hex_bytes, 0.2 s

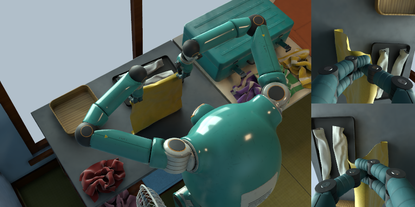R 145 1441 1049, -11 98 17, 51 20 -84, 0, tips 0 -1 143, 12 -4 144, -12 -2 146. L -69 1440 917, -12 98 18, -51 -21 84, 0, tips 0 3 144, 12 2 144, -12 -6 147. Base. Camera 2466, 2 85 52, 100 -2 0

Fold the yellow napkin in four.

7FC77F70687A800800FFF8008008008008008008008008007FD88570B7907FA800FFF800800800800800800800800800800800800
